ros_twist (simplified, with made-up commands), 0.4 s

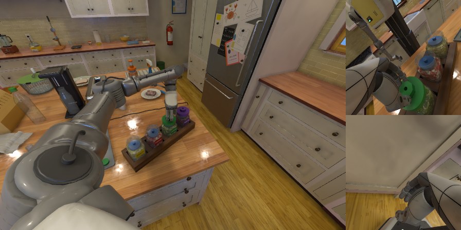R -20 -318 472, 0 0 -100, -93 -37 0, 30, tips 15 28 134, 25 74 135, 6 74 135, -11 74 131. L 601 410 1086, 0 -1 -100, 75 66 0, 30, tips 15 -27 134, 27 -74 135, 7 -72 135, -11 -47 60. Base. Head 35 40. Camera 124 50 1601, 62 44 -65, 57 -82 0

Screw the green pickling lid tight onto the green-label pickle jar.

right_twist: {linear: {x: 0.000, y: 0.000, z: 0.000}, angular: {x: 0.00, y: 0.00, z: 0.00}}
right_gripper: {position: 0.030}
right_thumb: {thumb_x: 0.000, thumb_y: 0.000, thumb_z: 0.000}
right_index: {index_x: 0.000, index_y: 0.000, index_z: 0.000}
right_middle: {middle_x: 0.000, middle_y: 0.000, middle_z: 0.000}
right_ring: {ring_x: 0.000, ring_y: 0.000, ring_z: 0.000}
left_twist: {linear: {x: 0.000, y: 0.002, z: 0.003}, angular: {x: -0.01, y: 0.01, z: -0.05}}
left_gripper: {position: 0.031}
left_thumb: {thumb_x: -0.010, thumb_y: 0.100, thumb_z: 0.040}
left_index: {index_x: 0.010, index_y: -0.056, index_z: 0.018}
left_middle: {middle_x: 0.003, middle_y: -0.050, middle_z: 0.021}
left_ring: {ring_x: 0.000, ring_y: 0.000, ring_z: 0.000}
cmd_vel: {linear: {x: 0.000, y: 0.000}, angular: {z: 0.000}}
head: {pan: 0.00, tilt: 0.00}
